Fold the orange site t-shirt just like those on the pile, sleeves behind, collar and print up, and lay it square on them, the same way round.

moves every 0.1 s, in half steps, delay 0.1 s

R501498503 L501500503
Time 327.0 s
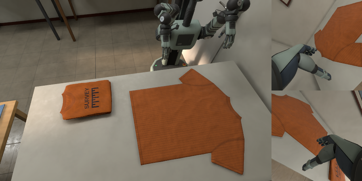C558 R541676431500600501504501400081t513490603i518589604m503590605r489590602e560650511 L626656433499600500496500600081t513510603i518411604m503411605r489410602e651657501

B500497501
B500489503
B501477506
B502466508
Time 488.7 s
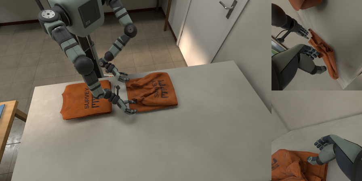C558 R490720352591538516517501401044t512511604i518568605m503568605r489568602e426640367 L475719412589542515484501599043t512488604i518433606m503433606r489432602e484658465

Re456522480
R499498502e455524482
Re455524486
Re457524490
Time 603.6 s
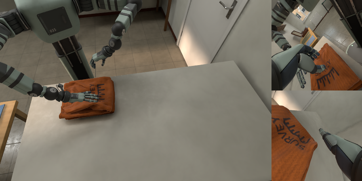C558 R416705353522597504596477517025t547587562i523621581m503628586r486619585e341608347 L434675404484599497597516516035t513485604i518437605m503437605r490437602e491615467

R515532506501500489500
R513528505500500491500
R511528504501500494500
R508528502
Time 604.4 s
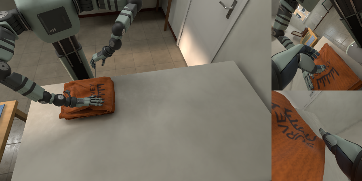C558 R421718353528596505594471516025t547587562i523621581m503628586r486619585e345623349 L434675404484599497597516516035t513485604i518437605m503437605r490437602e491615467

R503522490
R503522490
R502520492
R502518492r500499500
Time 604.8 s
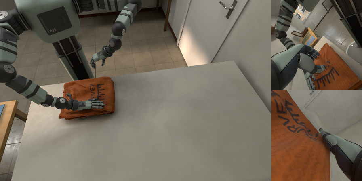C558 R422723351529596505594471516025t547587562i523621581m503628586r486619585e347628350 L434675404484599497597516516035t513485604i518437605m503437605r490437602e491615467

R501514494r500502497
hold
R497500501
hold
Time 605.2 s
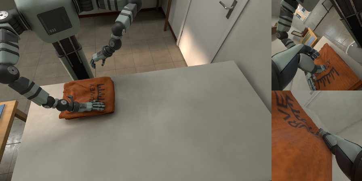C558 R422726350529596505594471516025t547587562i523621581m503628586r486619586e348630350 L434675404484599497597516516035t513485604i518437605m503437605r490437602e491615467

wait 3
R500502500
R500508500
R500510500
R499510502
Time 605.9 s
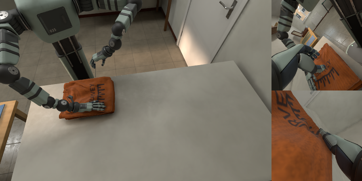C558 R422727349528596505594471516025t547587562i523621581m503628586r486619585e348632351 L434675404484599497597516516035t513485604i518437605m503437605r490437602e491615467

R499508502
R499508502
R499508502
R499508502
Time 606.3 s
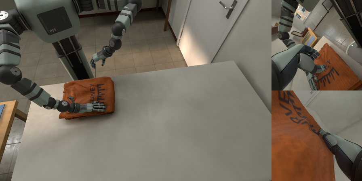C558 R422729349528596505594471516025t547587562i523621581m503628586r486619585e348634352 L434675404484599497597516516035t513485604i518437605m503437605r490437602e491615467

R499508502t500501500
R497508501
R497504501
Rr500499500
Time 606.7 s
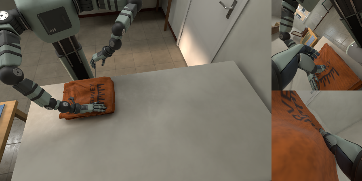C558 R422731349529596505594471516025t547587562i523621581m503628586r486619585e349636352 L434675404484599497597516516035t513485604i518437605m503437605r490437602e491615467

Rt499500500r499502497
hold
hold
hold
R497488501
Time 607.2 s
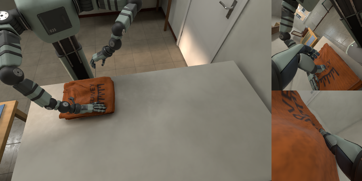C558 R422731349529596505594471516024t546587562i523621581m503628586r485619585e349636352 L434675404484599497597516516035t513485604i518437605m503437605r490437602e491615467

R497474501
R497466501t501500500
R496462503
R495458502
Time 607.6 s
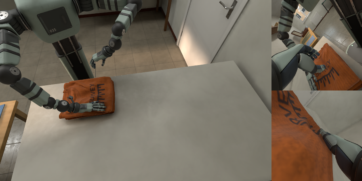C558 R422726349528596505594471516025t547587562i523621581m503628586r485619585e348629350 L434675404484599497597516516035t513485604i518437605m503437605r490437602e491615467

R494454499
R491450500e483460490
R486450501e475458491
R479450500
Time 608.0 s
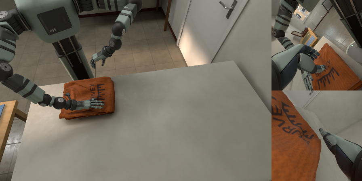C558 R421715349529596505594471516025t547587562i523621581m503628586r485619585e344620348 L434675404484599497597516516035t513485604i518437605m503437605r490437602e491614467

R475454500
R469462499
R463468496
R459474495
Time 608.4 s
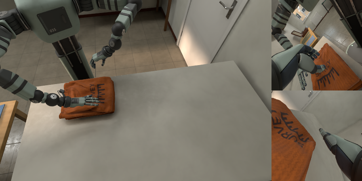C558 R415706348529596505594471516025t547587562i523621581m503628586r485619585e337611347 L434675404484599497597516516035t513485604i518437605m503437605r490437602e491614467

R454482497498500499500
R452488496
R453490494
R455494495
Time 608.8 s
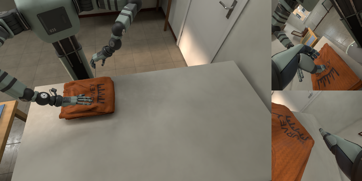C558 R405703347529596504594471516025t547587562i523621581m503628586r485619585e329607346 L434675404484599497597516516035t513485604i518437605m503437605r490437602e491614467

R458496497
R463496496
R469498499
R481498501
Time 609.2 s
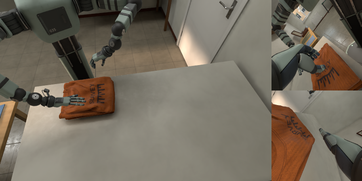C558 R396702346529596504594470516025t547587562i523621581m503628586r485619585e323606347 L434675404484599497597516516035t513485604i518437605m503437605r490437602e491614467

hold
hold
hold
hold
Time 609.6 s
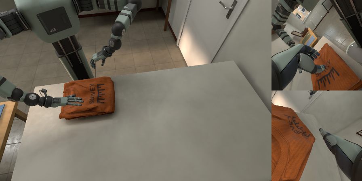C558 R395702346529596504594470516025t547587562i523621581m503628586r485619585e322605347 L434675404484599497597516516035t513485604i518437605m503437605r490437602e491614467

R507510504
R514522508
R519532511501502498500
R522536510
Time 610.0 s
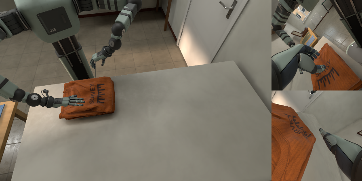C558 R397705347529595504594470516025t547587562i523621581m503628586r485619585e326610346 L434675404484599497597516516035t513485604i518437605m503437605r490437602e491614467

R522540510501500498500
R518542508
R515544506499500497500
R511542501499500497500
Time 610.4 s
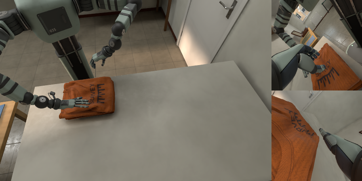C558 R402715348530595505594469516025t547587562i523621581m503628586r485619585e331619346 L434675404484599497597516516035t513485604i518437605m503437605r490437602e491614467

R506536501
R504530500501500498500
R503530499
R500530496
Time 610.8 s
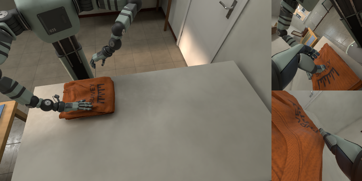C558 R404723348532595506593468516025t547587562i523621581m503628586r485619585e334627347 L434675404484599497597516516035t513485604i518437605m503437605r490437602e491614467

R497528496
R499524497
R501518498
R498514499
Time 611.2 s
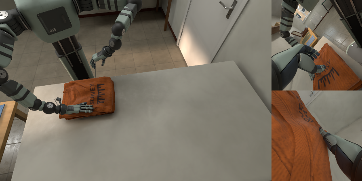C558 R404729347532595506593468516025t547587562i523621581m503629586r485619585e335633349 L434675404484599497597516516035t513485604i518437605m503437605r490437602e491614467

R497510501
R499506502
R499496502
R497484501
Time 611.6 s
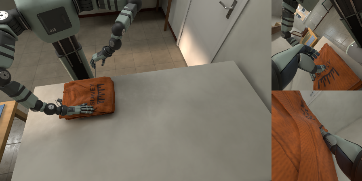C558 R404731347532595506593467516025t547587562i523621581m503629585r485619585e335634349 L434675404484599497597516516035t513485604i518437605m503437605r490437602e491614467

R497470501i500499501e491476492
R499460502e484468491
R499456506500500496500e483468493
R497458514501500494500
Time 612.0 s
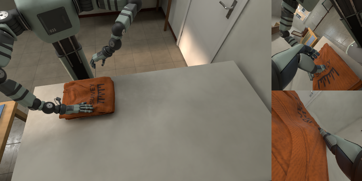C558 R404724347532594506593467516024t547587562i522620582m503629585r485619585e332627347 L434675404484599497597516516035t513485604i518437605m503437605r490437602e491615467

R497458521500500496500
R496460528
R496466539
R496474553
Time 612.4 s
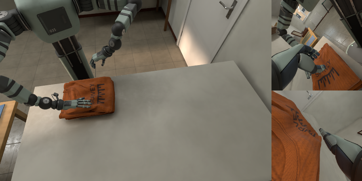C558 R403715352535594506592465515024t547587562i522620582m503629586r485619585e329620346 L434675404484599497597516516035t513485604i518437605m503437605r490437602e491615467

R494484563
R494494572
R497498579
R497498583
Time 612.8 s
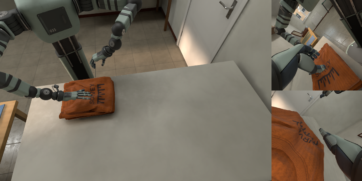C558 R402712366535594506592465515024t547587562i522620582m503629586r485619585e330619346 L434675404484599497597516516035t513485604i518437605m503437605r490437602e491615467

R497500583
R497502579
R498508570
R499514559
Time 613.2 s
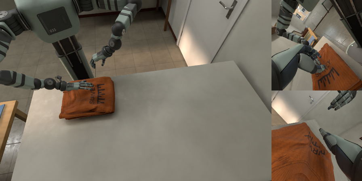C558 R402713384535593506592465516024t547587562i522620582m503629586r485619585e333625347 L434675404484599497597516516035t513485604i518437605m503437605r490437602e491615467

R499524547e511544509
R500532537e508548511
R499536527
R498534520
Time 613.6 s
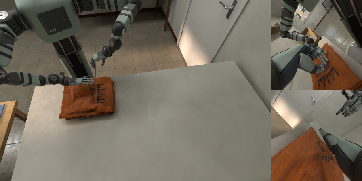C558 R402719393535594506592465516024t547587562i522620582m503629586r485619585e335635349 L434675404484599497597516516035t513485604i518437605m503437605r490437602e491614467

R499534513
R500532509
R498528503
R496524503
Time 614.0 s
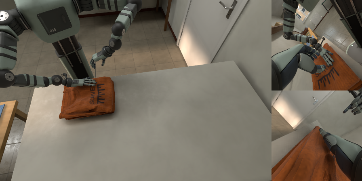C558 R402726396535593506592464516024t547587562i522620582m503629586r485619585e337641352 L434675404484599497597516516035t513485604i518437605m503437605r490437602e491615467

R498520503
R498516503
R498512503
R499508502
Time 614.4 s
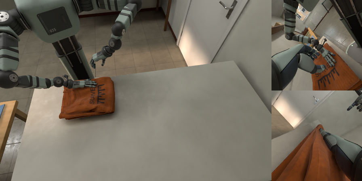C558 R402731396535593506592464516024t547587562i523620582m503629586r485619585e337644353 L434675404484599497597516516035t513485604i518437605m503437605r490437602e491615467

R500504500
hold
hold
R496492503i500501499
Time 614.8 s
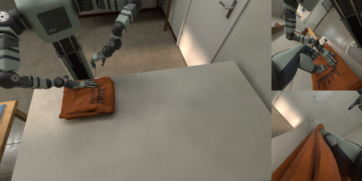C558 R402732396535593506592464516024t547587562i523620582m503629586r485619585e337645353 L434675404484599497597516516035t513485604i518437605m503437605r490437602e491615467

R495482502502500501500
R496468500
R497456498i500499501
R494444494
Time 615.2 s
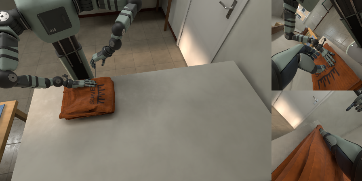C558 R401726396535593507592464515025t547587562i523621581m503629586r485619585e336639351 L434675404484599497597516516035t513485604i518437605m503437605r490437602e491615467

R491438492
R491446491500500504500
R491458488497500510500
R490460485498500512500
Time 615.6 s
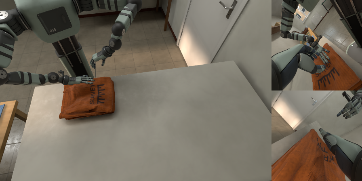C558 R400714394533594506593467516024t547587562i522620582m503629586r485619585e334627347 L434675404484599497597516516035t513485604i518437605m503437605r490437602e491615467

R489456482498500512500e489432491
R489452478499500511500e490426494
R487448474499500511500e496416500
R485448469498500512500e493410505
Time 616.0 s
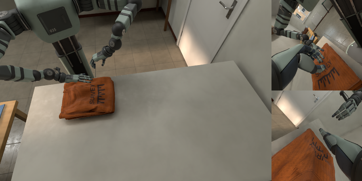C558 R398705389524597504596476516024t547587562i522620582m503629586r485619585e332611346 L434675404484599497597516516035t513485604i518437605m503437605r490437602e491615467

R485448462498500512500e489410512
R486450455499500513500e484410516
R486452451499500513500e486418522
R485454448498500512500e488424525
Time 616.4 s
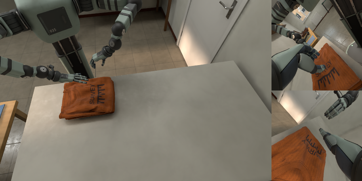C558 R394693380514599503598485516024t547587562i522620582m503629586r485619585e328591350 L434675404484599497597516516035t513485604i518437605m503437605r490437602e491615467

R486456444498500512500
R488456440498500512500
R488458443498500512500
R490460444498500512500
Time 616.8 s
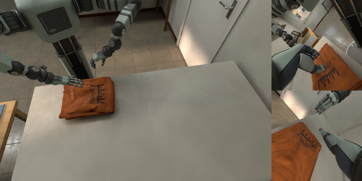C558 R391684367505600501599495516024t547587562i522620582m503629586r485619585e325578356 L434675404484599497597516516035t513485604i518437605m503437605r490437602e491615467

R490462444498500512500
R491464447498498512500
R492468452498498512500
R492470457498500512500
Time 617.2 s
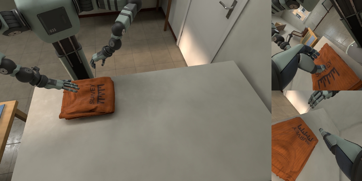C558 R389676354495600500598504517024t547587562i522620582m503629586r485619585e326571361 L434675404484599497597516516035t513485604i518437605m503437605r490437602e491615467

R495472460498500512500
R494476465498500512500
R496480470497500510500
R497488485499500506500
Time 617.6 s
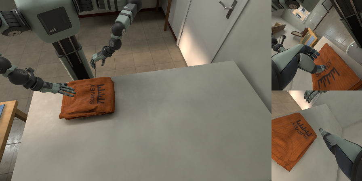C558 R388670345486599498598514517024t547587562i522620582m503629586r485619585e328567363 L434675404484599497597516516035t513485604i518437605m503437605r490437602e491615467

hold
hold
hold
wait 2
R499502502
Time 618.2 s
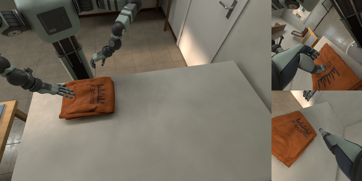C558 R388669344484599498597516517024t547587562i522620582m503629586r485619585e329567364 L434675404484599497597516516035t513485604i518437605m503437605r490437602e491615467

hold
R497500501
hold
hold
R490496501 L504498505t500502500i500498500m500499500r500498500
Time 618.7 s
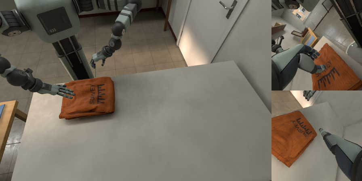C558 R388670344484599498597516517024t547587562i522620582m503629586r485619585e329567363 L434675404484599497597516516035t513485604i518437605m503437605r490437602e491615467

R481492501 L513496505t500505500i500495500m500495500r500495500
R473490499 L519494506t500508500i500492500m500492500r500492500
R469488499 L523494508t500510500i500490500m500490500r500490500
R466488499 L525494509t500511500i500489500m500489500r500489500
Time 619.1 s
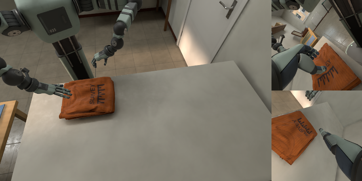C558 R383668343485599498597516517024t547587562i522620582m503629586r485619585e324565365 L438675405484599497597516516051t512492605i518429605m503429605r489429603e491614469

R464488498498500499500 L526494510t500512500i500489500m500489500r500489500
R463488497 L529494509t500512500i500489500m500489500r500489500
R460486498 L529492509t500511499i500490499m500489500r500491500
R458486497 L529492509500498500500i500494499r500492499
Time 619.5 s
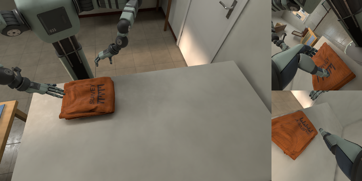C558 R375665343485599498597515517024t547587562i522620582m503629586r485619585e318564368 L445673407484599497597516516080t512507604i518414605m503415606r489415603e492612472

R459486495 L531492510t500504499i500497499
R460486498 L531494510
R460486498 L531494510r500499500
R463488497 L529494509
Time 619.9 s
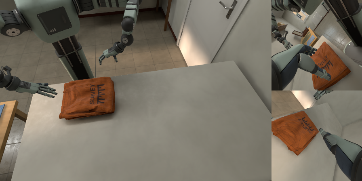C558 R366662342485599498597515517024t547587562i522620582m503629586r485619585e311562371 L452672409484599497597516517081t512511603i518412605m503411605r489410602e492610475

R463488497499500502500 L527494508
R464488498e475498511 L526494507
R469488499 L523494508498500499500
R473490499 L518494508
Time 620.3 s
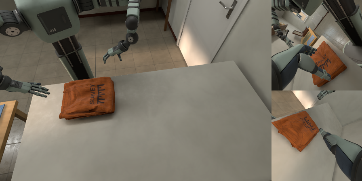C558 R359660341485599497597515517024t547587562i522620582m503629586r485619585e305561374 L458671411484599497597516517081t512511603i518412605m503411605r489410602e492609476

R479492500 L515496506e499504497
R488496500 L509498505
hold
hold
